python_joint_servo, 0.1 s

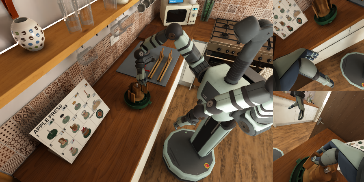R joints 147 18 -39 101 -70 -43 -40, 412 -290 197, -27 22 -94, 59 81 2, 1, tips 14 29 105, 13 47 106, 6 38 52, -9 36 47. L joints 168 3 29 139 1 -16 0, 303 54 161, -40 5 -92, -80 47 37, 81, tips 13 10 103, 18 -89 104, 3 -89 105, -11 -90 102. Torso joints 784. Base. Camera 705 368 941, -22 -63 -75, -94 34 -1
right.servo_j([2.573, 0.312, -0.678, 1.768, -1.217, -0.754, -0.690])
right.gripper.move(0.001)
right.move_thumb(0.014, 0.029, 0.105)
right.move_index(0.013, 0.047, 0.106)
right.move_middle(0.006, 0.038, 0.052)
right.move_ring(-0.009, 0.036, 0.047)
left.servo_j([2.930, 0.059, 0.505, 2.432, 0.013, -0.287, 0.007])
left.gripper.move(0.081)
left.move_thumb(0.013, 0.010, 0.103)
left.move_index(0.018, -0.089, 0.104)
left.move_middle(0.003, -0.089, 0.105)
left.move_ring(-0.011, -0.090, 0.102)
torso.move(0.784)
base.move(0.000, 0.000, 0.000)

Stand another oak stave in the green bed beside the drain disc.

right.servo_j([2.443, 0.342, -0.445, 1.581, -1.176, -0.822, -0.652])
right.gripper.move(0.000)
right.move_thumb(0.015, 0.040, 0.102)
right.move_index(0.015, 0.035, 0.103)
left.servo_j([2.930, 0.058, 0.506, 2.434, 0.013, -0.284, 0.008])
